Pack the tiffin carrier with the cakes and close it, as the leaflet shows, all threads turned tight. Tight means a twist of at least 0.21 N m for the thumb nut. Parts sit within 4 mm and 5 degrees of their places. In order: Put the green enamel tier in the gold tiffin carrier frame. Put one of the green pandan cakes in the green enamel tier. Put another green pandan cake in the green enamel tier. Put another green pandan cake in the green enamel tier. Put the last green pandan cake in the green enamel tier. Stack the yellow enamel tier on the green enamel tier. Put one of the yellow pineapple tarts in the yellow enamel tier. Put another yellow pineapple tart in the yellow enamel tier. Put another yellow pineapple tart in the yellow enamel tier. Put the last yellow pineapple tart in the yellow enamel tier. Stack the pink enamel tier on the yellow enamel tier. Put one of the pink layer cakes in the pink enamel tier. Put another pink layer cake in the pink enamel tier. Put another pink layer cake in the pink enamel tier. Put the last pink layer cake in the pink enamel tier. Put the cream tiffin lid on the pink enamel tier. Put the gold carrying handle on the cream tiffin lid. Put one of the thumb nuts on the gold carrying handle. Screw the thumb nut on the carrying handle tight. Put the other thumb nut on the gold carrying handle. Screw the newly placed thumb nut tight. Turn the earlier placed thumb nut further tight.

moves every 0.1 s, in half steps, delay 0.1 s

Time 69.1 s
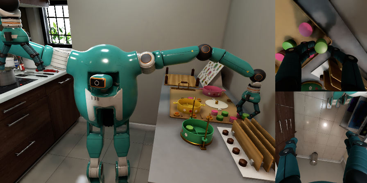C519 R385536418500600501600500508126t500425646i512574647m488574647e327510453 L658607468500600500552500415029t500524645i512477647m488480646e592526495

L432442466500504500500e480454556
L415468458500506500500i500505499
L409488454499506502500
L407498453499504502500i500506498m500504499
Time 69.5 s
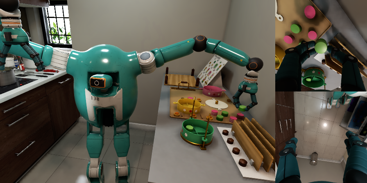C519 R385537418500600501600500508126t500425646i512574647m488574647e327510453 L644593461501600500549500413028t500524645i512477647m488480646e588516507

L407502449501504503500t500494499
L411506442501506503500m500504499
L417508436499506502500
L423512430499506502500t500493498m500504499
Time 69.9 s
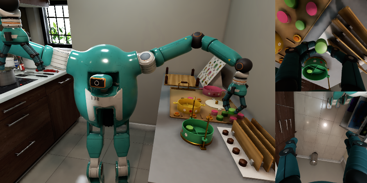C519 R385536418500600501600500508126t500425646i512574647m488574647e327510453 L624594450501600500546500411027t500523645i512478646m488481646e586513510

L432514424499506502500
L440518417499506502500
L449518418500506500500
L461516430
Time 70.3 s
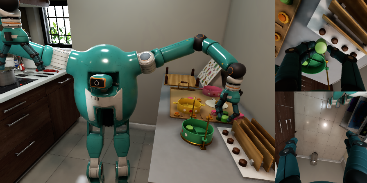C519 R385536418500600501600500508126t500425646i512574647m488574647e327510453 L609597433500600500542500409026t500523645i512478646m488481646e589516502

L476512448500502500500
L489508472i500506498m500505499
hold
Lt500493498
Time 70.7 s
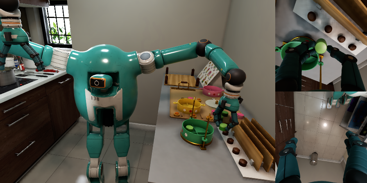C519 R385536418500600501600500508126t500425646i512574647m488574647e327510453 L603600422500600500540500408026t500523645i512478646m488481646e591522492

Li500506499
hold
hold
B499500504
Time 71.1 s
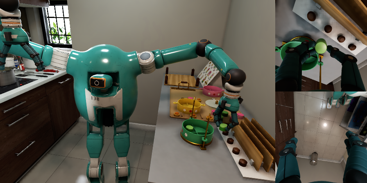C519 R385536418500600501600500508126t500425646i512574647m488574647e327510453 L603600422500600500540500408025t500522645i512479646m488481646e591521493

B496501514
B492501528
B489502543
B485503555
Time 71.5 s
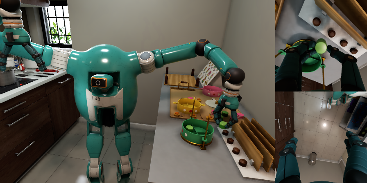C519 R388537417500600501599500512126t500425646i512574647m488574647e329510449 L606600430500600500544500410025t500522645i512479646m488481646e591521500

B483503563
B481503569
B481503571
B481503570
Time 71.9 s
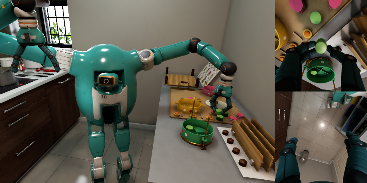C519 R405536414500600501595500531126t500425646i512574647m488574647e340510434 L616600467500600500560500420025t500522645i512479646m488481646e588521533

B482502565
B484502558
B488502547
B491502535
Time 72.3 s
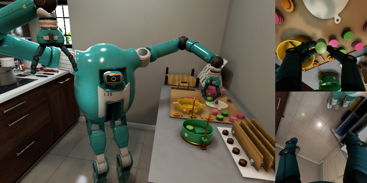C519 R422536414500600501587500549126t500425646i512574647m488574647e355510421 L619600509500600500575500433025t500522645i512479646m488481646e578521568

Lt500492498i500507498m500505499 B495501520
hold
hold
hold
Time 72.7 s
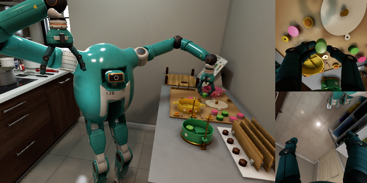C519 R429536414500600501583500555126t500425646i512574647m488574647e361510417 L618600523500600500579500439025t500522645i512479646m488481646e573521579

hold
hold
hold
hold
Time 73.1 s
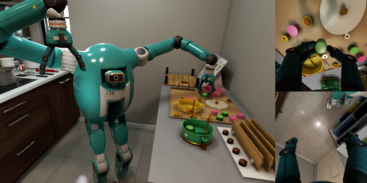C519 R428536414500600501584500555126t500425646i512574647m488574647e361510417 L618600522500600500579500439024t500522645i512479646m488481646e574521578

hold
L490492478
L482482452
L474472431
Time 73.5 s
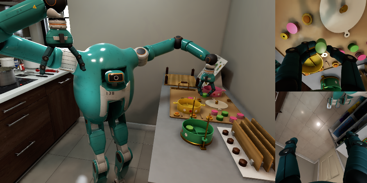C519 R428536414500600501584500555126t500425646i512574647m488574647e361510417 L617598519500600500579500439024t500522645i512479646m488481646e574522578

L467466415
L466466409
L464466408
L466464409
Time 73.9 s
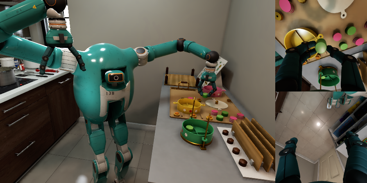C519 R428536414500600501584500555126t500425646i512574647m488574647e361510417 L610591501500600500579500439024t500522645i512479646m488481646e578525570

L466464409
L466466409
L466466409
L463466410e510500415
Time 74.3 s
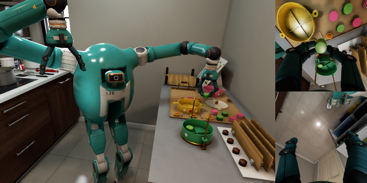C519 R428536414500600501584500555126t500425646i512574647m488574647e361510417 L602584481500600500579500439024t500522645i512479646m488481646e583529555

L463464410
L465464411
L466468409
L465476407
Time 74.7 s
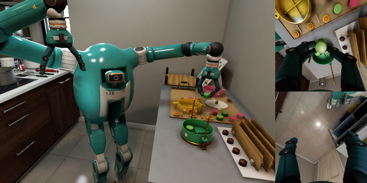C519 R428536414500600501584500555126t500425646i512574647m488574647e361510417 L594576461500600500579500439024t500522645i512479646m488481646e584529536

L466492409
L474532428
L481570451
L489592475
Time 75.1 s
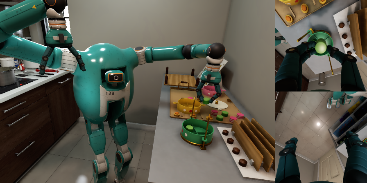C519 R428537414500600501584500555126t500425646i512574647m488574647e361510417 L587579443499600500579501439024t500522645i512479646m488481646e581530517

L498594492
L500578500
L499558502
L499530502
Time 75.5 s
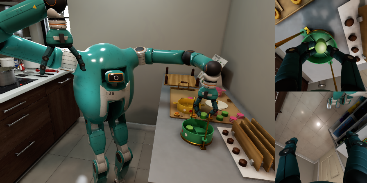C519 R429536414500600501584500555126t500425646i512574647m488574647e361510417 L586597441500600500579500439024t500522645i512479646m488481646e581539515

hold
hold
hold
hold
L496518495
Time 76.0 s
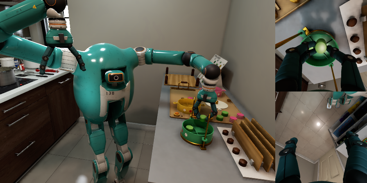C519 R428536414500600501584500555126t500425646i512574647m488574647e361510417 L586600441500600500579500439024t500522645i512479646m488481646e581541516

L492536490
L494546494
L497546498501502498500
L499540502
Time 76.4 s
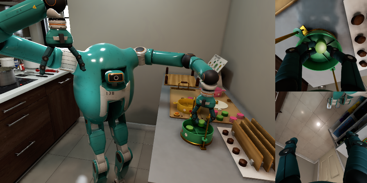C519 R428537414500600501584500555126t500425646i512574647m488574647e361510417 L585607440500600500579500439024t500522645i512479646m488481646e580544514

L500526500
L500518500
L500512500
L500506500
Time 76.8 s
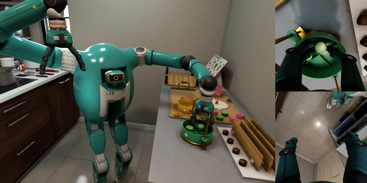C519 R428536414500600501584500555126t500425646i512574647m488574647e361510417 L585613440500600501579500439024t500522645i512479646m488481646e580547514

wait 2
Lt500505500i500496500m500496500
hold
Li500497499
Lt500504500i500496500m500498500
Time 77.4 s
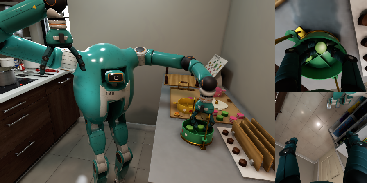C519 R428536414500600501584500555126t500425646i512574647m488574647e361510417 L585614440500600500579500439030t500525645i512477646m488479646e580547514

Lt500502500i500498500
Lt500501500
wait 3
L500472500t500504500i500495500m500492500
L500440500
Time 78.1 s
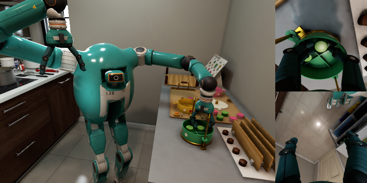C519 R428536414500600501584500555126t500425646i512574647m488574647e361510417 L585614440500600500579500439035t500528645i512474646m488477646e580547514

L501414498
L502402501
L510392503
L522400506500498500500
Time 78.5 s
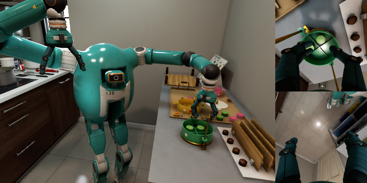C519 R428536414500600501584500555126t500425646i512574647m488574647e361510417 L585596440500600500579500439045t500532645i512469646m488470646e580539514

L552438518500494500500
L580482530500494500500
L592520537500494500500
L591542543500492500500
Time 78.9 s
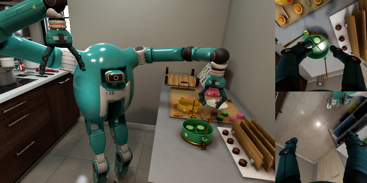C519 R428537414500600501584500555126t500425646i512574647m488574647e361510417 L596582444500600500581500441045t500532645i512469646m488470646e581533516

L580552553500492500500
L569554563501492498500
L561554572501494498500e513512552
L556554578500494500500e511510556
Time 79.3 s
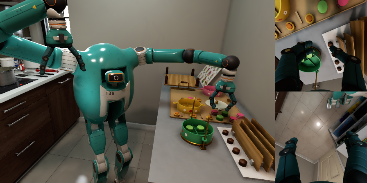C519 R428536414500600501584500555126t500425646i512574647m488574647e361510417 L614593455500600500584500446045t500532645i512469646m488470646e583538523

L549552581500492500500
L545548581498492499500
L534542567
L524530549500496500500
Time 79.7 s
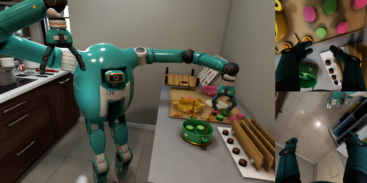C519 R428536414500600501584500555126t500425646i512574647m488574647e361510417 L625604473500600500587500450045t500532645i512469646m488470646e585540535

L512514526
hold
hold
hold
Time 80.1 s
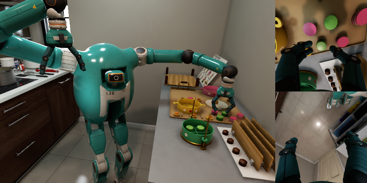C519 R428536414500600501584500555126t500425646i512574647m488574647e361510417 L628608480500600500588500452045t500532645i512469646m488470646e585541540

L500520493
L498540487
L498546492
L499538497
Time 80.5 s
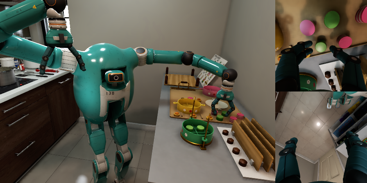C519 R428537414500600501584500555126t500425646i512574647m488574647e361510417 L628614478500600500588500452045t500532645i512469646m488470646e585544538

L500524500
hold
L500500500
hold
Lt500497500i500504500m500504500
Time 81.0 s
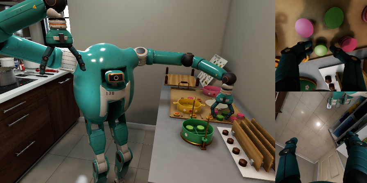C519 R428536414500600501584500555126t500425646i512574647m488574647e361510417 L628618478500600500588500452045t500532645i512469646m488470646e585546537

Lt500496500m500505500
Li500504500
Lt500496500i500504500m500505500
Lt500496500i500504500m500505500
Lt500496500i500504500m500505500
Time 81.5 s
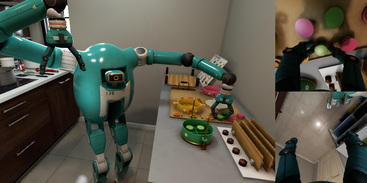C519 R428536414500600501584500555126t500425646i512574647m488574647e361510417 L628618478500600500588500452037t500528645i512473646m488474646e585546537

Lt500501500i500504500m500499500
Li500504500m500499500
Li500504500
Li500504500
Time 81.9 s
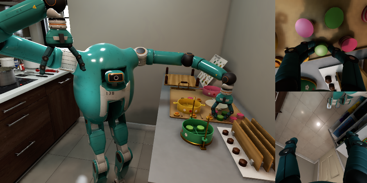C519 R428536414500600501584500555126t500425646i512574647m488574647e361510417 L628618478500600500588500452034t500527645i512478646m488475647e585546537

Li500504500
Li500504500
Li500504500
Lt500498500i500501500m500502500
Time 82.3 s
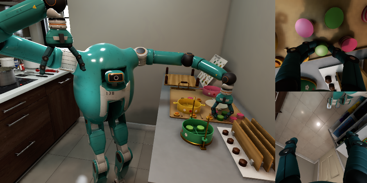C519 R428536414500600501584500555126t500425646i512574647m488574647e361510417 L628618478500600500588500452033t500528645i512482646m488475647e585546537

Lt500495499i500502499m500505499
Lt500496499i500501499m500504499
L500496500t500496499i500502499
L498472499500494500500t500495499i500503499m500504499
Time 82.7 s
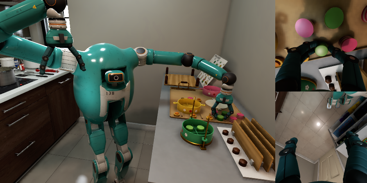C519 R428536414500600501584500555126t500425646i512574647m488574647e361510417 L628618478500600500588500452030t500527645i512483646m488477647e585546537

L495448492500484500500i500504499
L481442477500474500500t500495499m500505499
L466448460500466500500t500495499i500504499
L455460447500462500500t500494499i500504499
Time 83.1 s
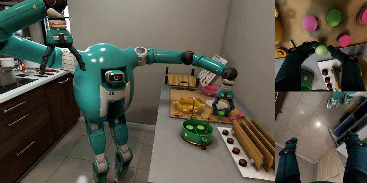C519 R428536414500600501584500555126t500425646i512574647m488574647e361510417 L626609476500600500592500462028t500526645i512483646m488477646e585542537

L450472439500462500500i500504499
L448478438500462500500i500505499m500505499
L450480439500462500500t500494499m500506499
L448482438499462502500
